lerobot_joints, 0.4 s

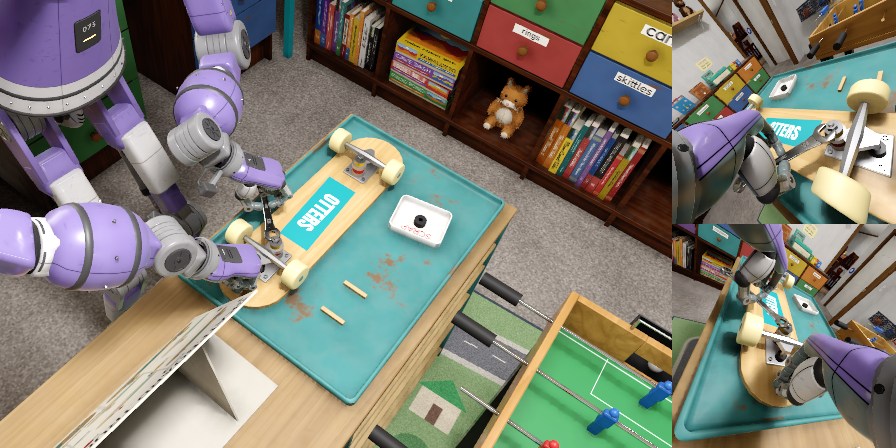R joints 85 42 -111 97 51 -20 14, 419 -76 31, 0 0 -100, 47 88 0, 0, tips 15 43 123, 23 48 124, 6 45 122, -10 43 56. L joints 30 12 -55 107 -26 -111 97, 358 76 54, 3 4 -100, -62 -79 -5, 2, tips 18 -34 106, 19 -57 108, 7 -45 62, -10 -43 55. Torso joints 468. Base. Camera 827 -478 967, -30 53 -79, 80 59 9
{"right_j1.pos": 85.1, "right_j2.pos": 42.0, "right_j3.pos": -110.6, "right_j4.pos": 97.2, "right_j5.pos": 50.9, "right_j6.pos": -20.2, "right_j7.pos": 14.1, "right_grip.pos": 0, "right_thumb_x.pos": 15.1, "right_thumb_y.pos": 42.9, "right_thumb_z.pos": 123.2, "right_index_x.pos": 23.1, "right_index_y.pos": 47.6, "right_index_z.pos": 124.3, "right_middle_x.pos": 5.8, "right_middle_y.pos": 44.9, "right_middle_z.pos": 122.4, "right_ring_x.pos": -10.3, "right_ring_y.pos": 43.2, "right_ring_z.pos": 56.1, "left_j1.pos": 30.0, "left_j2.pos": 12.0, "left_j3.pos": -54.6, "left_j4.pos": 107.1, "left_j5.pos": -26.3, "left_j6.pos": -111.3, "left_j7.pos": 97.1, "left_grip.pos": 2, "left_thumb_x.pos": 18.3, "left_thumb_y.pos": -34.1, "left_thumb_z.pos": 105.9, "left_index_x.pos": 18.6, "left_index_y.pos": -56.8, "left_index_z.pos": 107.6, "left_middle_x.pos": 6.7, "left_middle_y.pos": -44.8, "left_middle_z.pos": 62.3, "left_ring_x.pos": -9.9, "left_ring_y.pos": -42.9, "left_ring_z.pos": 55.4, "t1.pos": 467.8, "forward.pos": 0.0, "left.pos": 0.0, "turn_left.pos": 0.0}

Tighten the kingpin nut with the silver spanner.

{"right_j1.pos": 84.1, "right_j2.pos": 41.3, "right_j3.pos": -110.7, "right_j4.pos": 95.5, "right_j5.pos": 50.5, "right_j6.pos": -19.1, "right_j7.pos": 13.9, "right_grip.pos": 0, "right_thumb_x.pos": 19.3, "right_thumb_y.pos": 73.7, "right_thumb_z.pos": 106.8, "right_index_x.pos": 18.5, "right_index_y.pos": 33.6, "right_index_z.pos": 117.1, "right_middle_x.pos": 4.6, "right_middle_y.pos": 34.9, "right_middle_z.pos": 115.6, "right_ring_x.pos": -10.3, "right_ring_y.pos": 43.2, "right_ring_z.pos": 56.0, "left_j1.pos": 30.8, "left_j2.pos": 13.0, "left_j3.pos": -53.8, "left_j4.pos": 107.1, "left_j5.pos": -24.9, "left_j6.pos": -109.7, "left_j7.pos": 95.4, "left_grip.pos": 0, "left_thumb_x.pos": 19.9, "left_thumb_y.pos": -43.4, "left_thumb_z.pos": 101.5, "left_index_x.pos": 20.7, "left_index_y.pos": -46.1, "left_index_z.pos": 101.1, "left_middle_x.pos": 6.7, "left_middle_y.pos": -44.9, "left_middle_z.pos": 62.3, "left_ring_x.pos": -9.8, "left_ring_y.pos": -42.0, "left_ring_z.pos": 56.0, "t1.pos": 467.2, "forward.pos": -0.1, "left.pos": -0.2, "turn_left.pos": 0.0}
